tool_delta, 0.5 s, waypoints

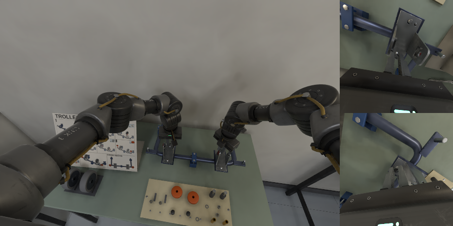R 267 718 414, 1 100 1, 59 0 -80, 12. L 2 720 454, -1 100 0, -100 -1 3, 12. Base. Camera 816, 0 73 69, 100 0 0

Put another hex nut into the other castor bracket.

R499502510500500499488 L502502510500500501488 B500500500
